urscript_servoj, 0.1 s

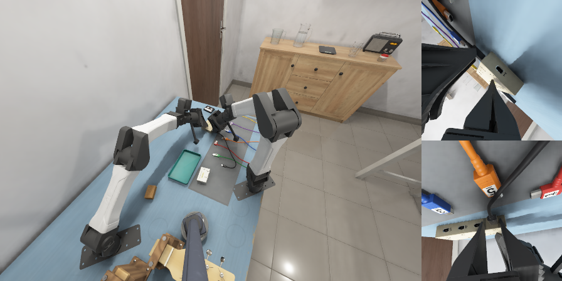R joints -1 4 129 12 68 -29, 424 -263 24, 54 36 -76, -57 82 -1, 27. L joints 45 60 53 12 67 25, 469 -222 35, 26 -81 -53, 62 56 -54, 0. Camera -90 -28 637, 58 -23 -78, -37 -93 0
servoj([-0.0196, 0.0679, 2.2559, 0.2087, 1.1887, -0.5048]) # right
rq_move(163) # right
servoj([0.7811, 1.0467, 0.9221, 0.2121, 1.1719, 0.4316]) # left
rq_move(255) # left

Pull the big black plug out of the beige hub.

servoj([-0.0117, 0.0765, 2.2591, 0.2021, 1.1958, -0.4955]) # right
servoj([0.7811, 1.0474, 0.9182, 0.2196, 1.1719, 0.4315]) # left
